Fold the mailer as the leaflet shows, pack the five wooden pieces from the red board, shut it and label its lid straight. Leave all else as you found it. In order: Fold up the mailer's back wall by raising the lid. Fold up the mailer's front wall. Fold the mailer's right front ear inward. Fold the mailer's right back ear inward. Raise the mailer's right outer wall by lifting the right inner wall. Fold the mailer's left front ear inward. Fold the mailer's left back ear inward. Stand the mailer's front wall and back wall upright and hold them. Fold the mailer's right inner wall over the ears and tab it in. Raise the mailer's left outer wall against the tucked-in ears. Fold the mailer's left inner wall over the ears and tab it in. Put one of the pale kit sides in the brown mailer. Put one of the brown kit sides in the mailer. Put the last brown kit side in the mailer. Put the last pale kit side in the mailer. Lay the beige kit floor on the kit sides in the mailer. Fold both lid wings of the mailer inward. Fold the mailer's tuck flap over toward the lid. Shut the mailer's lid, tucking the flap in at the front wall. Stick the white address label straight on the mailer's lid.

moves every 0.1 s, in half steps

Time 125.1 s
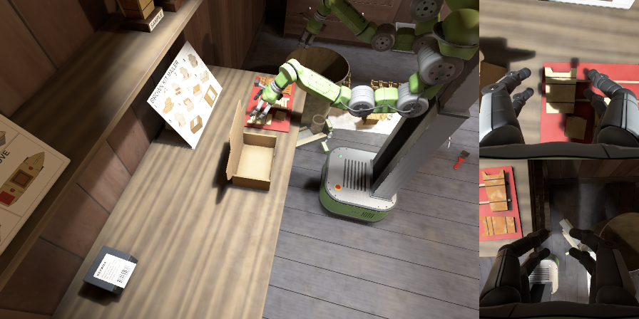C555 R579710579467594509527500596032t518476646i518524647m482524646r482476647e664683546 L515725478451587511521499598089t519553647i518448647m482448647r482552647e617693452

L506560503
L504552501499498501500
L503538500
L503526500
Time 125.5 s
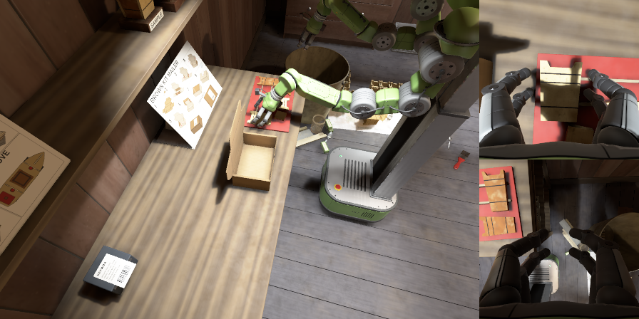C555 R579710579467594509527500596032t518476646i518524647m482524646r482476647e664682545 L516737479451587509519500598089t519553647i518448647m482448647r482552647e620696452

L503510500
L503502500
hold
Lt500494500i500503500m500503500r500498500
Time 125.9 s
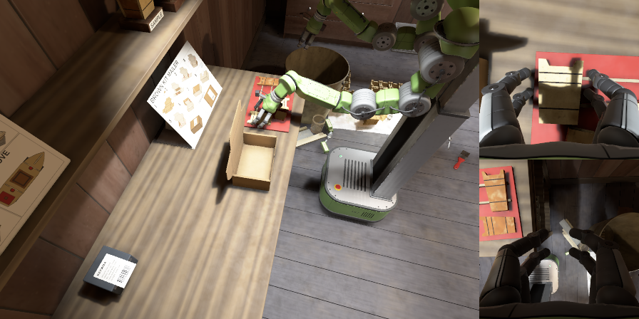C555 R579710579467594509527500596032t518476646i518524647m482524646r482476647e664682545 L516739479451586509519500598089t519552647i518448647m482448647r482552647e620697452

L501498499t500488500i500508500m500509500r500493500
Lt500486500i500512500m500512500r500489500
Lt500492500i500512500m500512500r500489500
Li500512500m500512500r500489500
